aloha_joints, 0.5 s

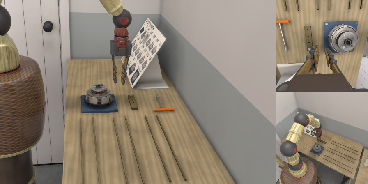R joints -12 4 52 88 0 37 95, 524 102 935, -1 0 -100, -99 -11 1, 21. Torso joints 280. Base. Camera 469 -1273 1544, 10 89 -44, 100 -8 6
[-0.202, 0.078, 0.905, 1.527, 0.001, 0.640, 1.660, 0.16, 0.280, 0.000, 0.000, 0.000]

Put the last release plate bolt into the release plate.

[-0.211, 0.277, 0.876, 1.350, 0.009, 0.640, 1.655, 0.16, 0.280, 0.000, 0.000, 0.000]
